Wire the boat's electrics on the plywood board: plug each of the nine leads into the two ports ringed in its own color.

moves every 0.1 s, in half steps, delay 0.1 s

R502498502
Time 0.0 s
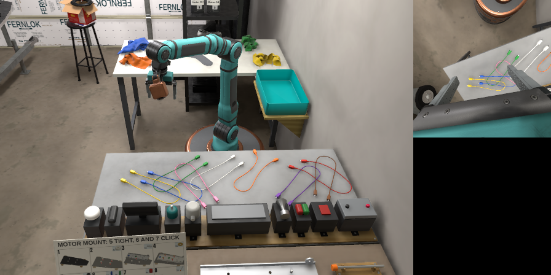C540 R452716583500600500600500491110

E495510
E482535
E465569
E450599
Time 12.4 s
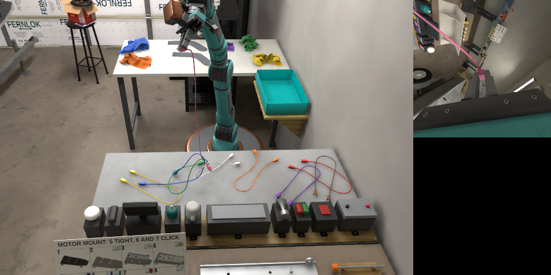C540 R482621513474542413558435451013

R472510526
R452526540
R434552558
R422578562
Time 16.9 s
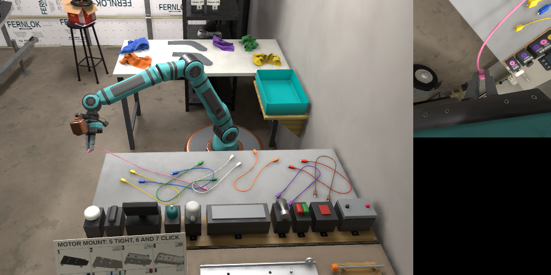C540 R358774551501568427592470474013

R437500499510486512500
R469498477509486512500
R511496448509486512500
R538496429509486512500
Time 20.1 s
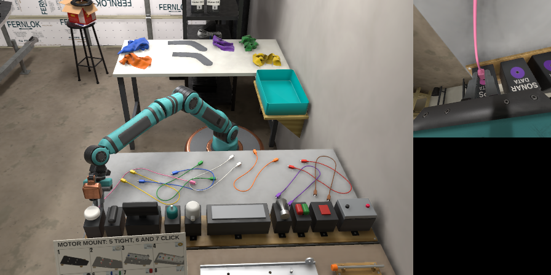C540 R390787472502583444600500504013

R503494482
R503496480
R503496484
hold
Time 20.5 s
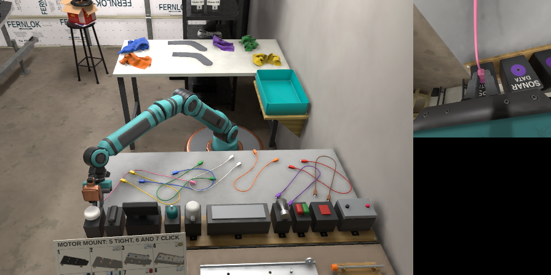C540 R390787470502583444600500504013

R500496492
R500496496
R500496500
R502496502
R502496502
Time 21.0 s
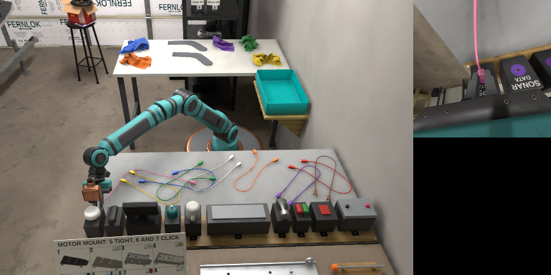C540 R390787470502583444600500504013

hold
hold
R502496500500500500519
hold
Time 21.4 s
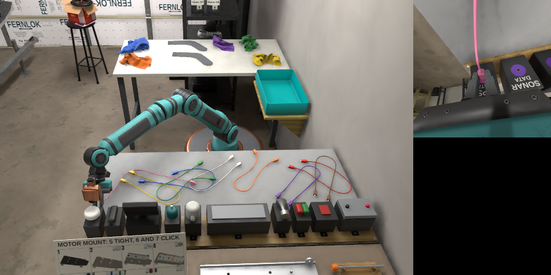C540 R390787470502583444600500504015

hold
hold
R504488504
R504476504
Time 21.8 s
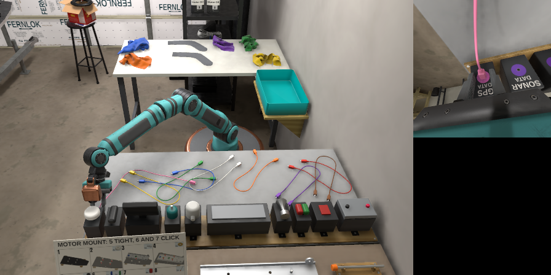C540 R390787470502583444600500504032

R508456506500498500500
R516434513500494500500
R535424527500484500500
R560430547498470500500
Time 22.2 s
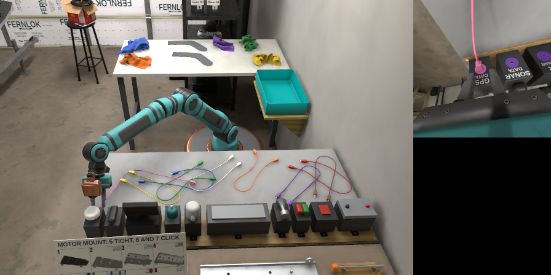C540 R393777472504583444600500508032

R583450567500458500500
R600472580500450500500
R611488586500444500500
R613496590501442498500
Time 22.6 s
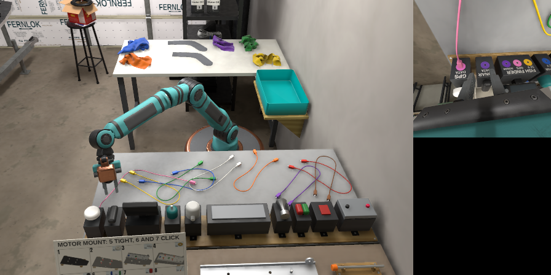C540 R410771486520582447593501537032

R612498592501442498500
R612500593503442499500
R613498595503442499500
R613498595501442498500
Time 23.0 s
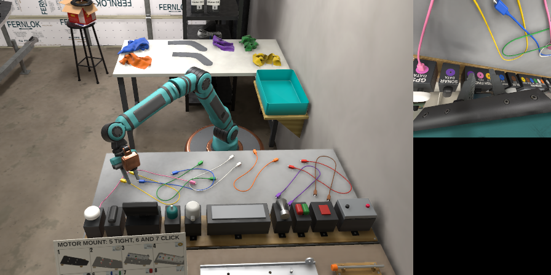C540 R430771503538583459573501568032

R612498594501442499500
R609498593501442499500
R600498588503446500500
R587498578502452499500
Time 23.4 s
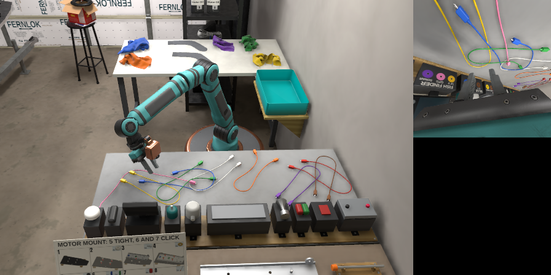C540 R448771517549583473548501588032

R565498560502464499500
R541500537502478499500
R521500518502490499500
R509500508
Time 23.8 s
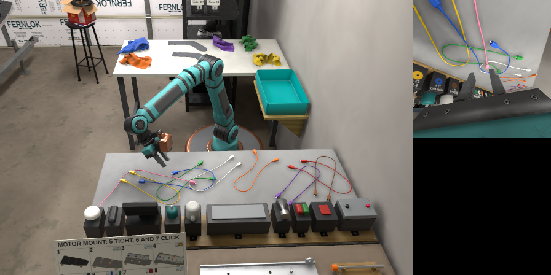C540 R459771527554583484528500596032

R503498503500498500500
hold
hold
R509498502
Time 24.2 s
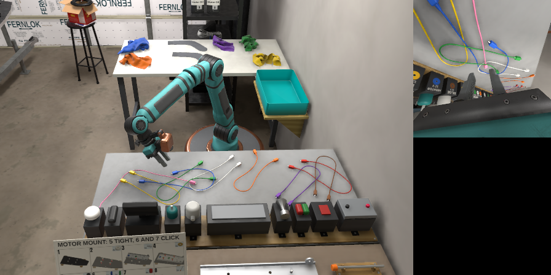C540 R459771528554583484527500596032

R520498503500498500500
R549496503500494500500
R578496503499490498500
R613496503499488498500
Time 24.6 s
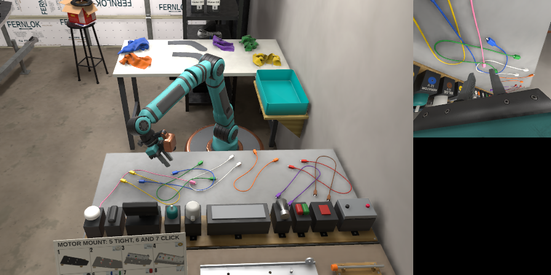C540 R465771528555582486525500597032

R633498504500484498500
R645498504500482498500
R642502504499482496500
R627520505499486496500
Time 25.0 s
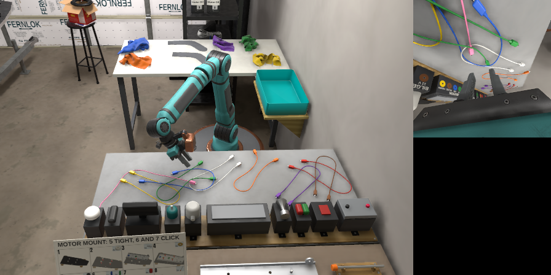C540 R492771528557582492514500599032

R605538504499488496500
R571542504500492498500
R540534502500494498500
R516518503
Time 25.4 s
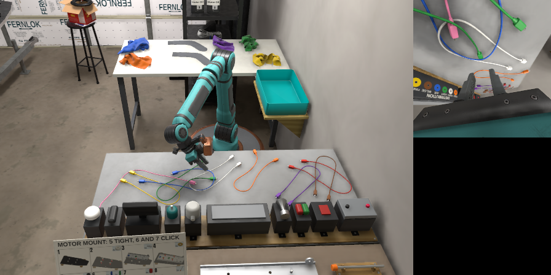C540 R507778529559581495508500600032

hold
hold
hold
R502498502500500500492
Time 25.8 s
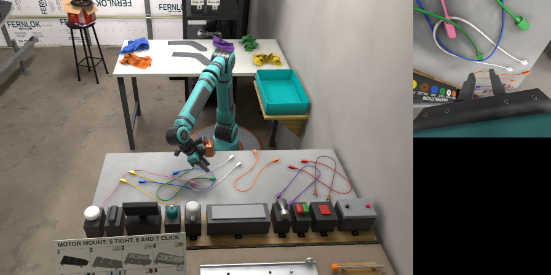C540 R508779529559581496507500600032

R504498500
R508498499500496502500
R510498499500494504500
R510498499500492504500
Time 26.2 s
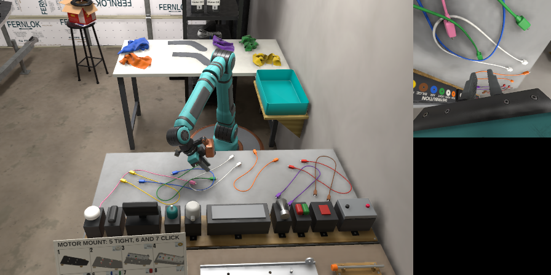C540 R509780528558581497505500600024

R508504500500494504500
R506524500
R506546500500498502500
R504570502
